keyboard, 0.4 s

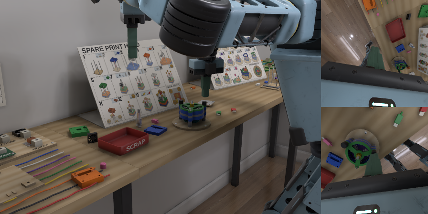R 156 320 1165, 0 100 0, 95 0 32, 0. L -68 127 832, -1 100 0, -17 0 98, 0. Base. Camera 429, 0 30 95, 100 0 0

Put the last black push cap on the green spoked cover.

R> r5
